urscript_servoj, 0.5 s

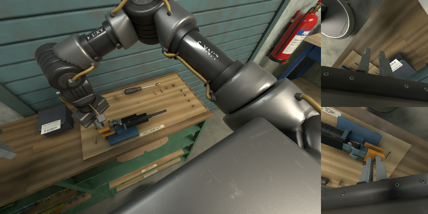R joints 108 -6 -110 93 -67 17 -21, 471 34 133, 0 0 -100, -51 86 0, 9. L joints 121 41 -119 118 -72 17 97, 469 297 194, 0 0 -100, 91 40 0, 20. Torso joints 757. Base. Head -30 52. Camera 116 -37 596, 53 -31 -79, -50 -87 0
servoj([1.8777, -0.1103, -1.9282, 1.6156, -1.1635, 0.2893, -0.3734]) # right
rq_move(235) # right
servoj([2.1144, 0.7189, -2.0830, 2.0564, -1.2611, 0.2953, 1.6944]) # left
rq_move(209) # left
set_torso([0.757])
set_base([0.000, 0.000, 0.0000])
set_head([-0.5227, 0.9051])

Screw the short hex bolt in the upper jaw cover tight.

servoj([1.8460, -0.1047, -1.8813, 1.5996, -1.2239, 0.2693, 0.7154]) # right
rq_move(255) # right
servoj([2.1156, 0.7190, -2.0826, 2.0565, -1.2618, 0.2965, 1.6943]) # left
set_base([0.000, 0.000, 0.0003])
